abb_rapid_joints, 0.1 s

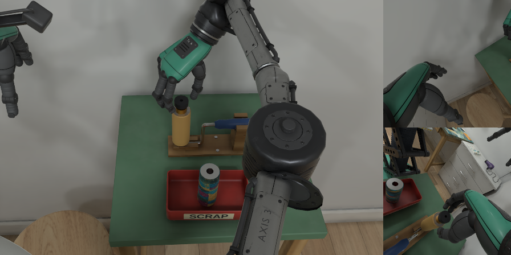R joints 109 34 -95 40 130 -105 -104, 595 -263 159, 1 0 -100, -44 90 0, 43, tips 15 18 124, 24 76 125, 6 76 125, -10 40 66, -22 39 60. L joints 118 25 -76 99 73 -98 71, 521 6 295, 0 0 -100, -100 0 0, 96, tips 15 12 123, 21 -106 124, 4 -106 125, -13 -107 122, -28 -104 102. Torso joints 184. Base. Camera 47 -195 708, 65 -11 -75, -13 -99 3
T_ROB_R: MoveAbsJ [109.0,33.5,-94.7,40.1,130.4,-104.9,-103.8], vmax, fine, tool0;
T_ROB_R: g_MoveTo 43.0;
T_ROB_R: Set_thumb [14.8,17.9,124.4];
T_ROB_R: Set_index [23.8,76.1,125.4];
T_ROB_R: Set_middle [6.3,75.9,125.2];
T_ROB_R: Set_ring [-10.1,40.4,65.8];
T_ROB_R: Set_little [-21.6,38.7,59.7];
T_ROB_L: MoveAbsJ [118.1,25.4,-76.1,99.4,72.6,-97.6,70.7], vmax, fine, tool0;
T_ROB_L: g_MoveTo 96.0;
T_ROB_L: Set_thumb [15.1,12.0,123.1];
T_ROB_L: Set_index [21.1,-105.7,124.2];
T_ROB_L: Set_middle [4.0,-106.2,125.3];
T_ROB_L: Set_ring [-12.5,-106.9,121.6];
T_ROB_L: Set_little [-28.1,-104.4,102.2];
Set_torso [184.1];
Set_base [0.0,0.0,0.0];

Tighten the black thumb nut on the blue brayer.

T_ROB_R: MoveAbsJ [109.0,34.5,-94.6,41.9,130.4,-104.5,-103.0], vmax, fine, tool0;
T_ROB_R: g_MoveTo 26.3;
T_ROB_R: Set_thumb [14.8,28.1,124.4];
T_ROB_R: Set_index [23.8,65.9,125.4];
T_ROB_R: Set_middle [6.3,65.7,125.2];
T_ROB_R: Set_ring [-10.1,40.3,65.3];
T_ROB_R: Set_little [-21.4,38.7,59.7];
T_ROB_L: MoveAbsJ [118.2,25.3,-76.1,99.4,72.6,-97.6,70.7], vmax, fine, tool0;
